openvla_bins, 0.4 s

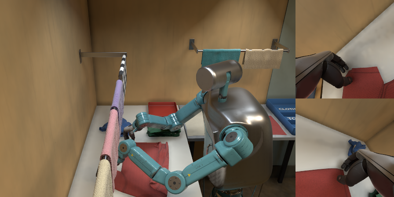R -110 262 1616, -1 90 44, -67 -33 66, 24, tips 15 27 124, 21 66 125, 4 66 125. L -204 399 1345, -1 89 45, 100 -4 9, 24, tips 15 -28 124, 22 -66 125, 4 -66 125. Base. Camera 986, 0 -89 -45

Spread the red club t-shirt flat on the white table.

128 131 126 129 180 152 65 128 128 128 128 128 128 128 128 128 130 129 128 128 128 128 64 128 128 128 128 128 128 128 128 128 128 128 128
